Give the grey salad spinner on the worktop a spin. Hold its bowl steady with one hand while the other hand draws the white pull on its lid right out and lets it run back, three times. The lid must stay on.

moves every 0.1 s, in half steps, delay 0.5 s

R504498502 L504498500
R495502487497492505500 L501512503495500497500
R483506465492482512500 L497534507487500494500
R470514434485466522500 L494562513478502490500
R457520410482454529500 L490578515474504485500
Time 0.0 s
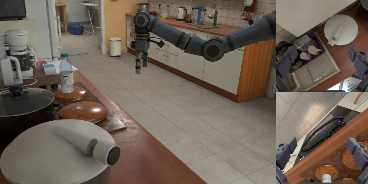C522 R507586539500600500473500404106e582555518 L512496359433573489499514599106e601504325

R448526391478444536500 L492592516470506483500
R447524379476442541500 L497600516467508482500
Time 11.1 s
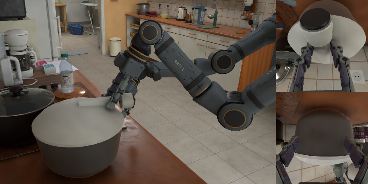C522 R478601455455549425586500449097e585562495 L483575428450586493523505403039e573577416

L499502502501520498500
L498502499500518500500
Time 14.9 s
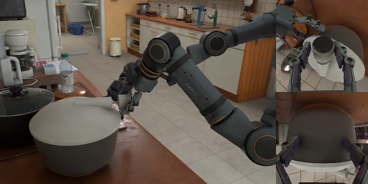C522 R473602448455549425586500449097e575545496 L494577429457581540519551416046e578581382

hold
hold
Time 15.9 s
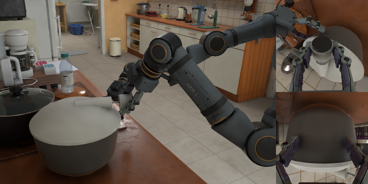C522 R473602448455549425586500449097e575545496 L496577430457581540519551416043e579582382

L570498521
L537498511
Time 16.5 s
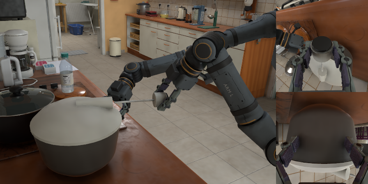C522 R474602448456549425586500449097e575545496 L523577435455581538519551416043e599591394

L400498478
L382498474
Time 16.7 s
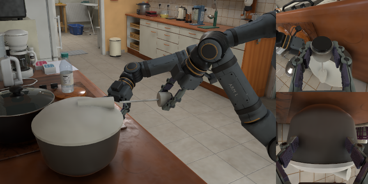C522 R474602448456549425586500450100e575545496 L525578436455581539520551416043e603592398

L382498472
L406498479
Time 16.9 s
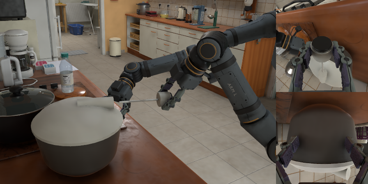C522 R474602448456549425586500450098e575545496 L524577436457581539519551416043e601592397

L434498486
L466498492
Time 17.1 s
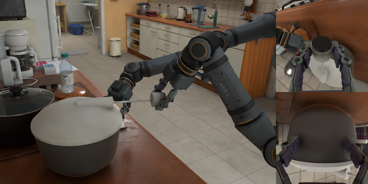C522 R474602448456549425586500449097e575545496 L518577435457581539520551416043e595590391

L490498497
L518498504
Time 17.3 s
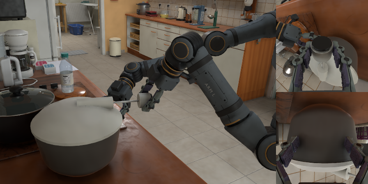C522 R474602448456549425586500449098e575545496 L507577432458582540519551416043e587586384

L544498510
L576498517
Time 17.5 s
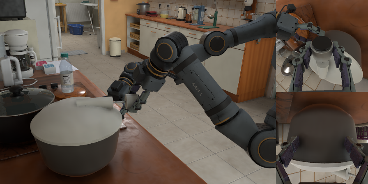C522 R474602448456549425586500449098e575545496 L498577430458582540519551416043e581583382

L602498523
L618498526
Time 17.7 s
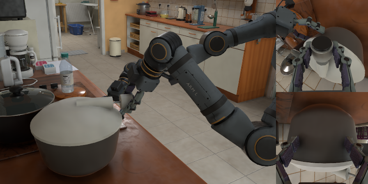C522 R473602448456549425586500449098e575545496 L496577430458582540520551416043e578582382

L619498529
L597498525
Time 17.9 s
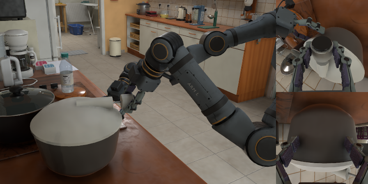C522 R473602448456549425586500449098e575545496 L496577430457581540520551416043e579582382

L569498518
L537498511
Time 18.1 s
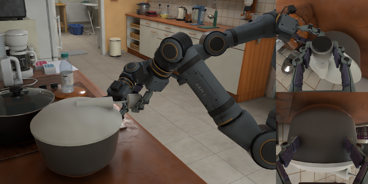C522 R473602448456549425586500449098e575545496 L502577431457581539520551416043e583584383

L513498506
L488498501
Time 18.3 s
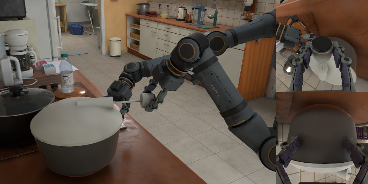C522 R474602448456549425586500449098e575545496 L514578434455581539519551416043e590588386

L464498496
L428498488
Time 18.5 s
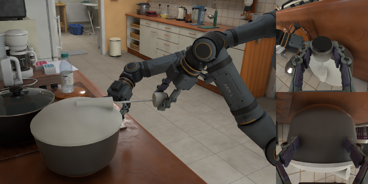C522 R474602448456549425586500449097e575545496 L523577435455581538519550416043e598591394

L399498480
L382498474
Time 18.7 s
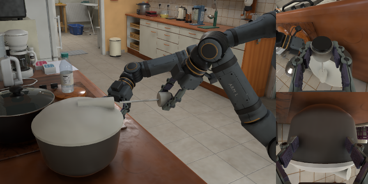C522 R474602448456549425586500450100e575545496 L525578436455581538519551416043e602592398

L383498475
L406498479
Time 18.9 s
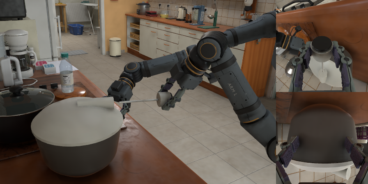C522 R474602448456549425586500449098e575545496 L524577436456581539520550416043e601592398

L434498486
L466498492
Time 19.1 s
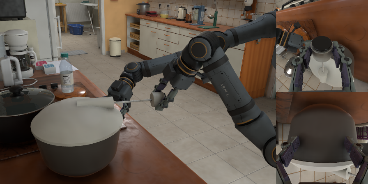C522 R474602448456549425586500449097e575545496 L518577435457581539520551416043e596590391

L490498497
L518498504
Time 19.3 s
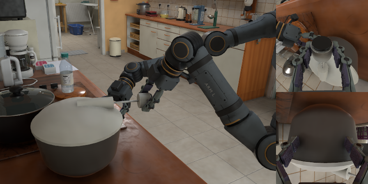C522 R474602448456549425586500449098e575545496 L507577432458582540520551416043e587586385

L544498510
L575498519
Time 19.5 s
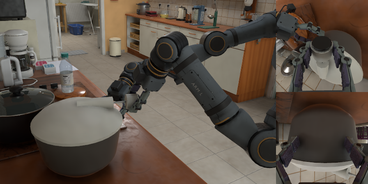C522 R474602448456549425586500449098e575545496 L498577430458582540520551416043e581583383

L601498525
L618498528
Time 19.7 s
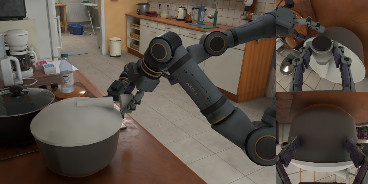C522 R473602448456549425586500449098e575545496 L496577430458582540520551416043e578582382

L619498529
L598498523
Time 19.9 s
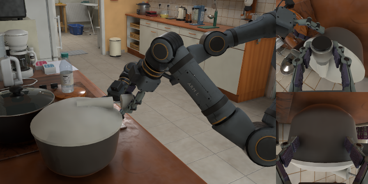C522 R473602448456549425586500449098e575545496 L497577430457581539520551416043e579582382

L571498519
L536498513
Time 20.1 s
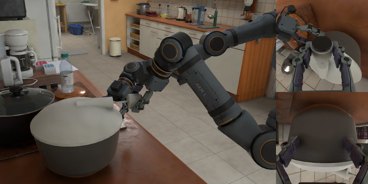C522 R473602448456549425586500449098e575545496 L502577431457581539520551416043e583584383

L512500508
L488498503
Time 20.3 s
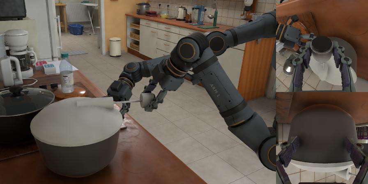C522 R473602448456549425586500449098e575545496 L514577434455581538520551416043e590588386

L462498495
L426498487
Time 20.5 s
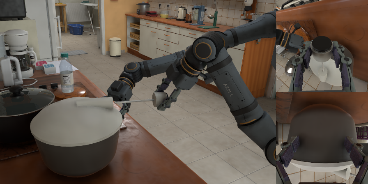C522 R474602448456549425586500449097e575545496 L523577435455581538519551416043e598591393

L400500478
L383498475
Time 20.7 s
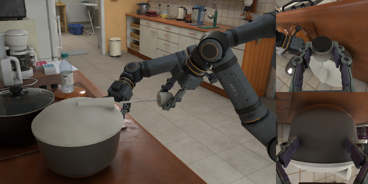C522 R474602448456549425586500450099e575545496 L525578436455581538520551416043e603592398

L386498474
L406498479
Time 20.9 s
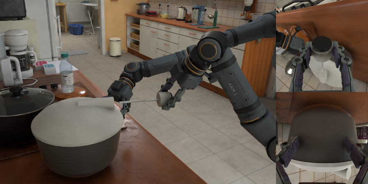C522 R474602448456549425586500449098e575545496 L524577436456581538520550416043e602592398

L434498486
L465498494
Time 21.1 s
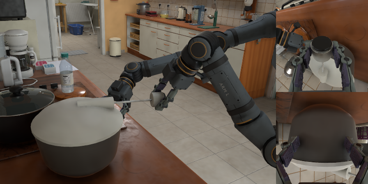C522 R474602448456549425586500449098e575545496 L517577435457582539520551416043e595590391

hold
hold
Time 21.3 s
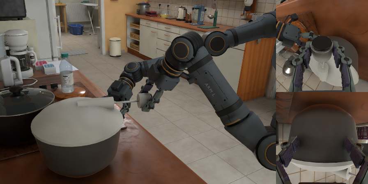C522 R474602448456549425586500449098e575545496 L507577432458582540520551416043e587586385

hold
hold
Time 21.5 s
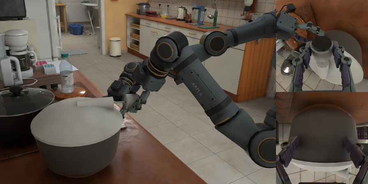C522 R474602448456549425586500449098e575545496 L498577430458582540520551416043e581583383

hold
hold
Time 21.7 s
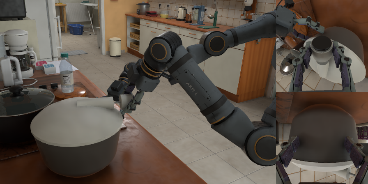C522 R473602448456549425586500449098e575545496 L495577430458582539520551416043e578582382

hold
hold
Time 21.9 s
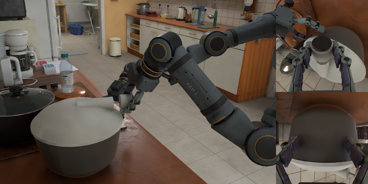C522 R474602448456549425586500449098e575545496 L495577430458582539520551416043e578582382

hold
hold
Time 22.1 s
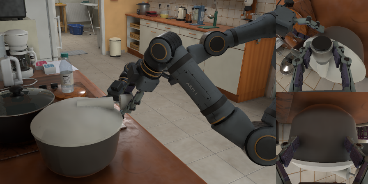C522 R473602448456549425586500449098e575545496 L495577430457582539520551416043e578582382

hold
hold
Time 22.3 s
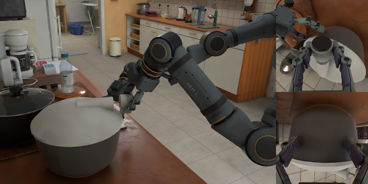C522 R473602448456549425586500449098e575545496 L495577429457582539520551416043e578582382

hold
hold
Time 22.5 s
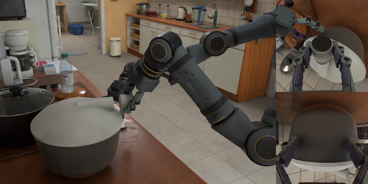C522 R473602448456549425586500449098e575545496 L495577429457582539520551416043e578582382

hold
hold
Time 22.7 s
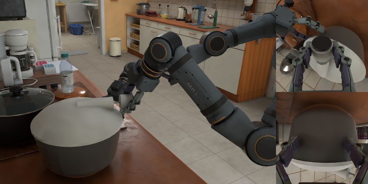C522 R473602448456549425586500449098e575545496 L495577429457581539520551416043e578582382

hold
hold
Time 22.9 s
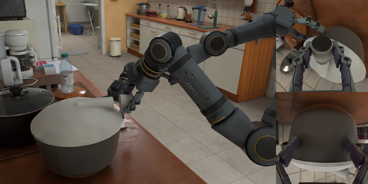C522 R473602448456549425586500449098e575545496 L495577429457581539520551416043e578582382

hold
hold
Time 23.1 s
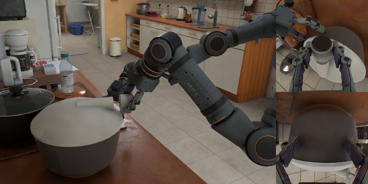C522 R473602448456549425586500449098e575545496 L495577429457581539520551416043e578582382

hold
hold
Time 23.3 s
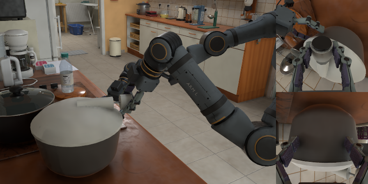C522 R473602448456549425586500449098e575545496 L495577429457581539520551416043e578582382

hold
hold
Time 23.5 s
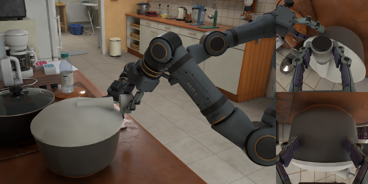C522 R473602448456549425586500449098e575545496 L495577429457581539520551416043e578582382

hold
hold
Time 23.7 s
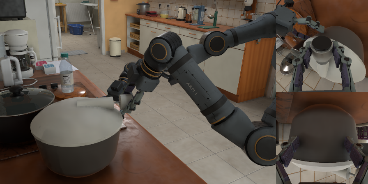C522 R473602448456549425586500449098e575545496 L495577429457581539520551416043e578582382

hold
hold
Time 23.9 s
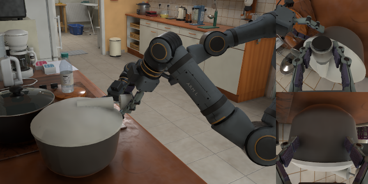C522 R473602448456549425586500449098e575545496 L495577429457581539520551416043e578582382

hold
hold
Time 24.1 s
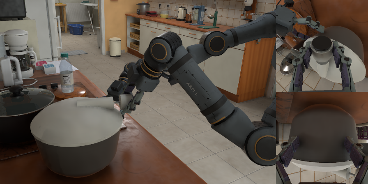C522 R473602448456549425586500449098e575545496 L495577429457581539520551416043e578582382

hold
hold
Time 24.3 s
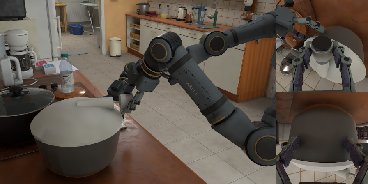C522 R473602448456549425586500449098e575545496 L495577429457581539520551416043e578582382

hold
hold
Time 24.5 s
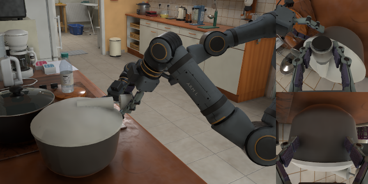C522 R473602448456549425586500449098e575545496 L495577429457581539520551416043e578582382

hold
hold
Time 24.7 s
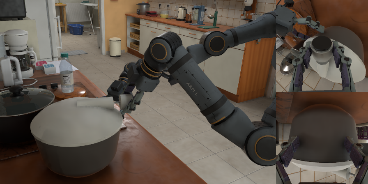C522 R473602448456549425586500449098e575545496 L495577429457581539520551416043e578582382

hold
hold
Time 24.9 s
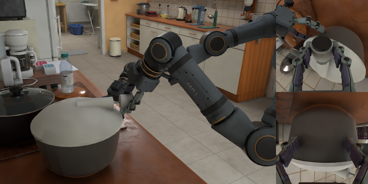C522 R473602448456549425586500449098e575545496 L495577429457581539520551416043e578582382

hold
hold
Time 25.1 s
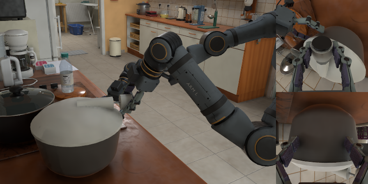C522 R473602448456549425586500449098e575545496 L495577429457581539520551416043e578582382

hold
hold
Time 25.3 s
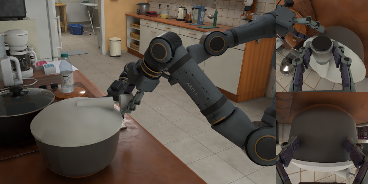C522 R473602448456549425586500449098e575545496 L495577429457581539520551416043e578582382

hold
hold
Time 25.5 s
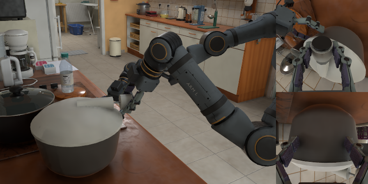C522 R473602448456549425586500449098e575545496 L495577429457581539520551416043e578582382

hold
hold
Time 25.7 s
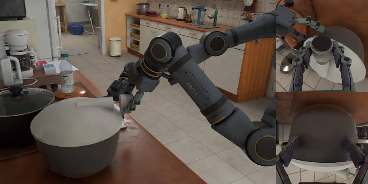C522 R473602448456549425586500449098e575545496 L495577429457581539520551416043e578582382

hold
hold
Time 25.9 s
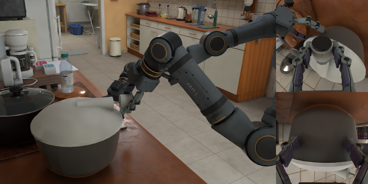C522 R473602448456549425586500449098e575545496 L495577429457581539520551416043e578582382

hold
hold
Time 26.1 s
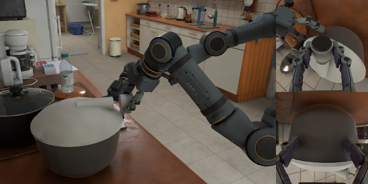C522 R473602448456549425586500449098e575545496 L495577429457581539520551416043e578582382

hold
hold
